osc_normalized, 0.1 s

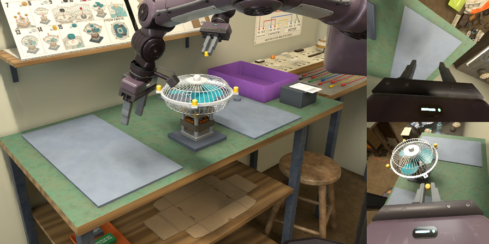R 555 -170 267, 12 73 -67, 99 -16 0, 15. L 609 336 198, 29 -2 -96, 9 100 0, 60. Base. Camera 144 1151 589, 33 -85 -41, -93 -36 -1

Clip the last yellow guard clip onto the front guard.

[0.002, 0.094, -0.054, -0.002, 0.003, 0.083, 1.00, 0.000, 0.002, -0.001, 0.000, 0.000, 0.000, -0.09, 0.000, 0.000, 0.000]
